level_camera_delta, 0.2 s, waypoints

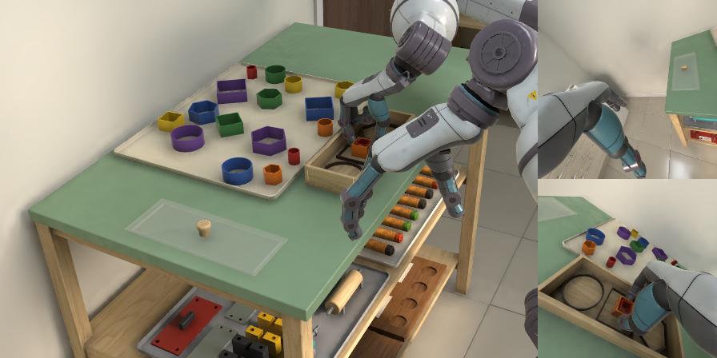R 155 797 1366, -1 100 -2, -85 0 53, 18, tips 21 31 153, 23 82 155, 9 55 79. L 147 586 799, 0 100 0, 99 0 13, 119, tips 22 14 152, 30 -130 154, 6 -130 154. Base. Camera 843, -3 54 84, 100 6 0

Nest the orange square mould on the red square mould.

R500500500500500500498t500500499i500501500m500499500 L500500500 B500500500
